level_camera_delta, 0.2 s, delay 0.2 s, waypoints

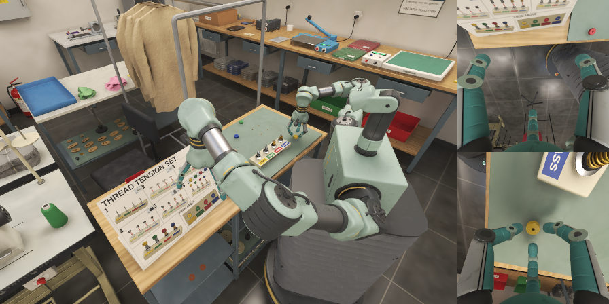R 372 812 1087, 0 100 0, -53 0 85, 40, tips 0 -28 146, 24 14 146, -24 14 146. L -82 539 487, 0 100 0, 33 0 94, 142, tips 0 82 147, 71 -41 147, -71 -41 147. Base. Camera 1664, -2 66 75, 100 3 0

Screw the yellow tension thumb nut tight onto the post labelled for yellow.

R500504499500500500500t500500500i500500500m500500500 L500500500500500500500 B500500500
